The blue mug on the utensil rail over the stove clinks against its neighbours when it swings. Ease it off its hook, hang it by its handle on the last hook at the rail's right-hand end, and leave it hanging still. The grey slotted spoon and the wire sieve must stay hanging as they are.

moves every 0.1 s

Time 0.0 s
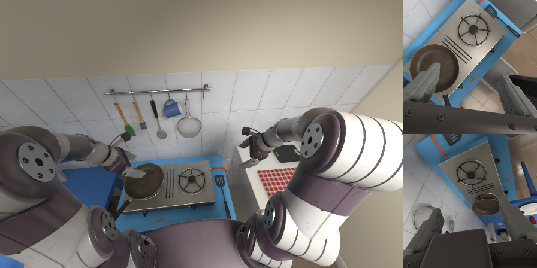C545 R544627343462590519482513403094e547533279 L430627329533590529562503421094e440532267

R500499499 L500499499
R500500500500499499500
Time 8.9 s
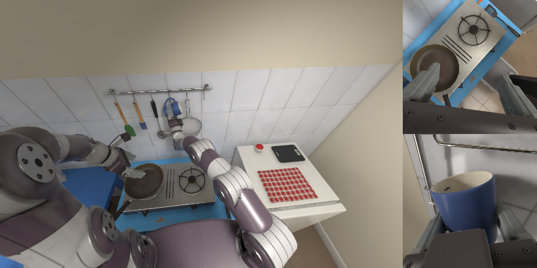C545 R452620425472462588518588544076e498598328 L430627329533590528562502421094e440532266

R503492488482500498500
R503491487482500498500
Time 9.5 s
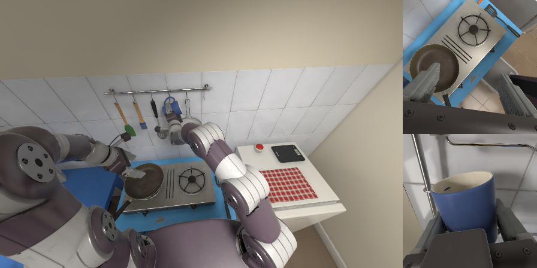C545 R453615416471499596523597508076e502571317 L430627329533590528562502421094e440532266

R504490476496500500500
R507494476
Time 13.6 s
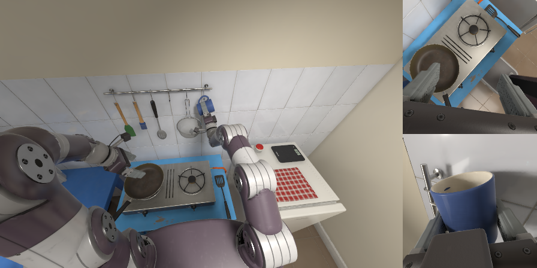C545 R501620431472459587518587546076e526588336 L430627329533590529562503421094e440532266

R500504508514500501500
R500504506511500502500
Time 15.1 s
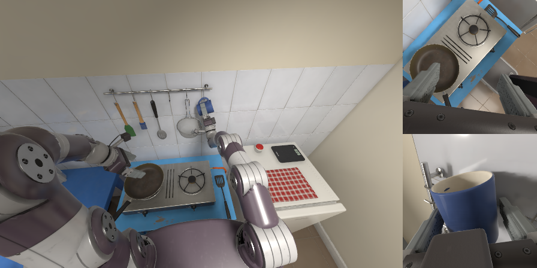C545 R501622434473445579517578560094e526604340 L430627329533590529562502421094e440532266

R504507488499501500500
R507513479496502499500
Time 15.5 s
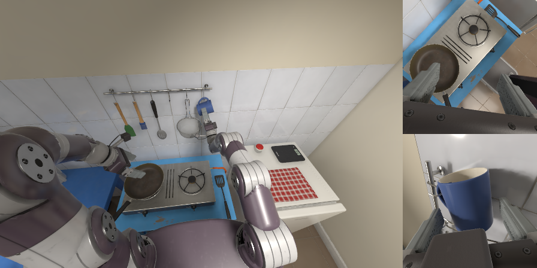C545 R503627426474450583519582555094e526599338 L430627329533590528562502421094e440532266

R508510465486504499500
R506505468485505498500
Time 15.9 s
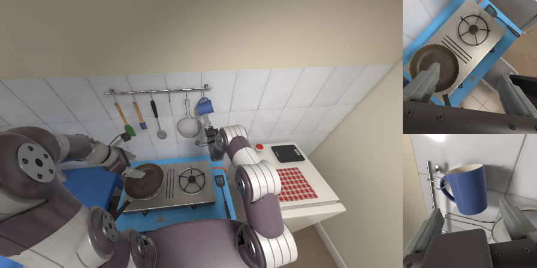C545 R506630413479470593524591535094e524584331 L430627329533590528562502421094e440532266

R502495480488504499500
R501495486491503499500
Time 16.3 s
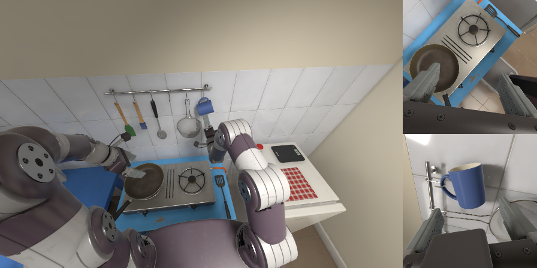C545 R506628407483483597527594521094e523574325 L430627329533590528562502421094e440532266

R501499499500500500500
hold
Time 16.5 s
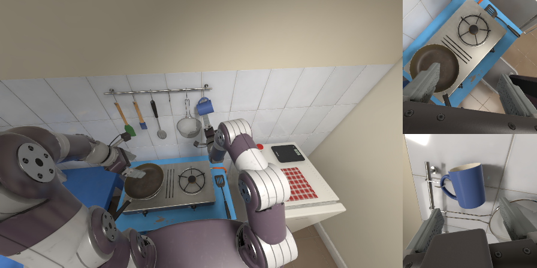C545 R506628407483483597527594521094e523573325 L430627329533590528562502421094e440532266

hold
hold
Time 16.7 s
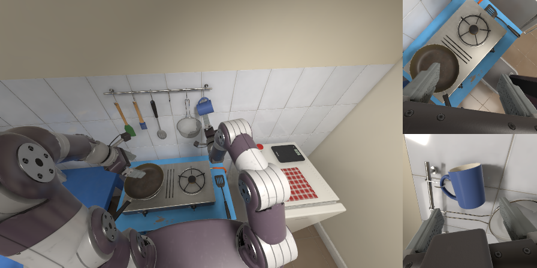C545 R506628407483483597527594521094e523573325 L430627329533590528562502421094e440532266

hold
hold
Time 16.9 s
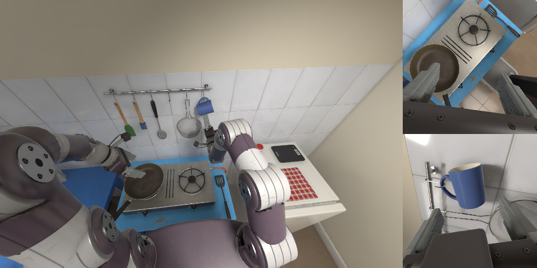C545 R506628407483483597527594521094e523573325 L430627329533590529562502421094e440532266

hold
hold
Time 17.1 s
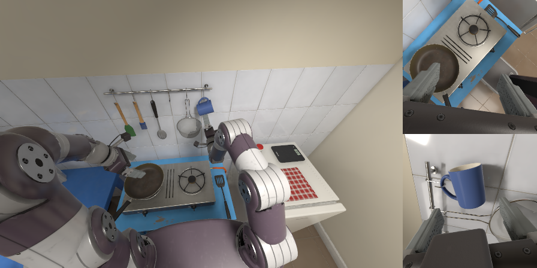C545 R506628407483483597527594521094e523573325 L430627329533590529562502421094e440532266

hold
hold
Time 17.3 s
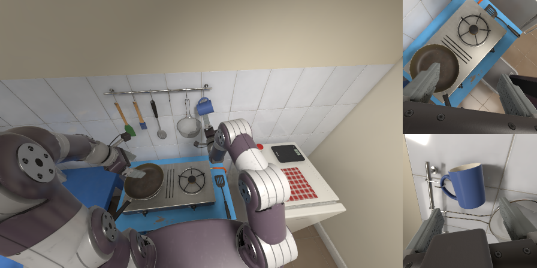C545 R506628407483483597527594521094e523573325 L430627329533590529562502421094e440532266

done
